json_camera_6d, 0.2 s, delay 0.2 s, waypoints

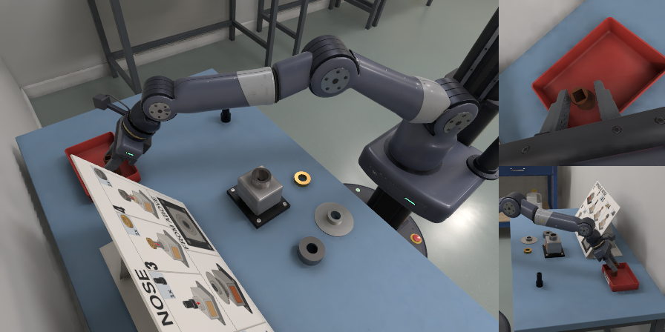R -326 -9 717, -67 55 49, -17 -76 63, 35. Camera 612, 6 -64 -76
{"arm": {"position": [-0.326, -0.009, 0.717], "rotation": [-0.720, -0.341, -0.604, -0.168, -0.759, 0.629], "gripper": 0.035}}

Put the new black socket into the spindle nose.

{"arm": {"position": [-0.326, -0.009, 0.717], "rotation": [-0.719, -0.342, -0.605, -0.168, -0.759, 0.629], "gripper": 0.035}}
